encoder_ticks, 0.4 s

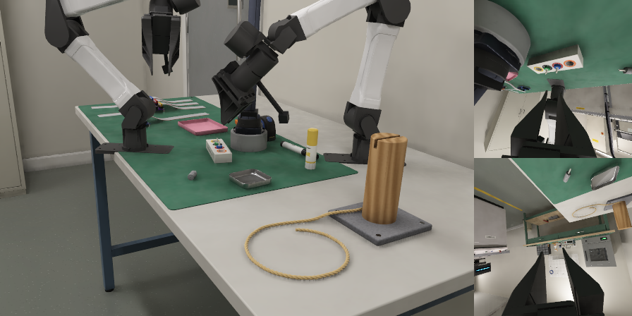R joints 88 -44 118 82 146 58, 184 -188 227, 84 20 -51, -26 96 -5, 34. L joints 74 -8 126 24 65 -26, 101 -47 99, -25 -66 -71, 94 -34 -1, 20. Camera 1181 83 372, -94 -9 -32, -10 99 2
3049,1544,3395,2976,3709,2709,34,2894,1953,3476,2320,2790,1748,20

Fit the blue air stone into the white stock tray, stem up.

3049,1544,3395,2976,3709,2709,34,2872,1915,3434,2413,2774,1730,20
